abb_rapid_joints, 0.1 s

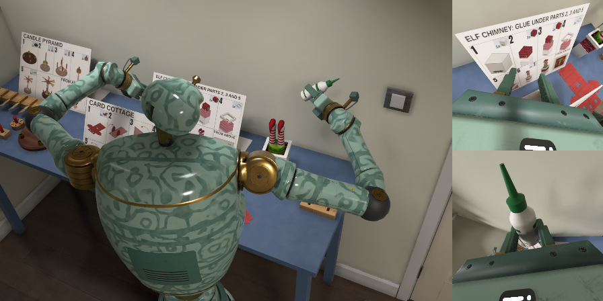R joints -27 71 36 118 -63 18 2, 499 -398 382, 89 45 -5, 25 -58 -78, 37. L joints 90 51 -82 89 -94 61 -41, 598 192 286, 38 -58 -72, -84 -54 0, 46. Torso joints 362. Base. Camera -836 -291 1375, 72 11 -69, 9 -99 -6
T_ROB_R: MoveAbsJ [-27.4,71.0,35.7,117.7,-62.9,17.6,2.1], vmax, fine, tool0;
T_ROB_R: g_MoveTo 36.8;
T_ROB_L: MoveAbsJ [89.6,51.2,-81.9,89.5,-93.7,61.0,-41.1], vmax, fine, tool0;
T_ROB_L: g_MoveTo 46.1;
Set_torso [362.3];
Set_base [0.0,0.0,0.0];

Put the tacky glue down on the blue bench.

T_ROB_R: MoveAbsJ [-15.9,67.4,25.9,113.1,-63.3,24.6,-19.2], vmax, fine, tool0;
T_ROB_R: g_MoveTo 30.6;
T_ROB_L: MoveAbsJ [89.6,51.1,-81.9,89.3,-93.7,61.0,-41.1], vmax, fine, tool0;
